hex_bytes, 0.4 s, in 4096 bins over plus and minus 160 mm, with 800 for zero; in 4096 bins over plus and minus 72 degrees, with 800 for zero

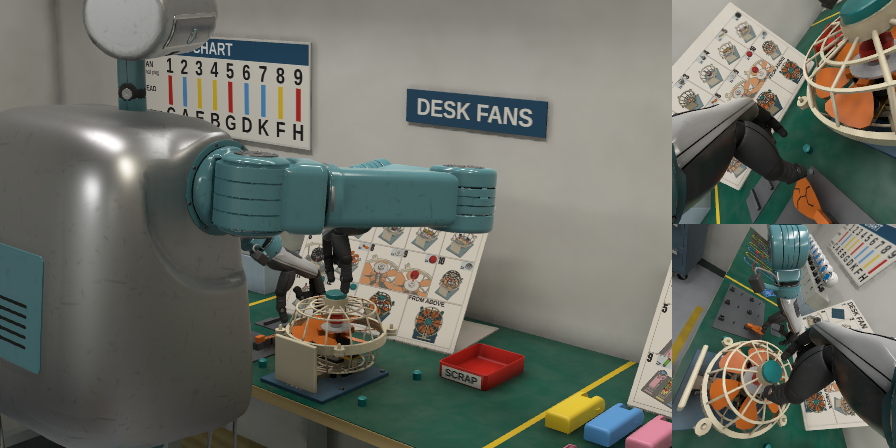R 8 499 1665, 0 100 1, -35 -1 94, 31, tips 15 15 124, 16 79 125, 6 43 74. L -59 607 1810, 5 100 2, -89 5 -45, 35, tips 15 -10 125, 15 -77 126, 6 -43 74. Base. Camera 1478, 0 23 97, 100 -1 0

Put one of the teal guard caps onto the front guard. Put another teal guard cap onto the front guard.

80A4D38387E07F6AB6D1E7FF8678007F87987FF80080080084379A9248108077E8D048007A0801801840801800800800800800800
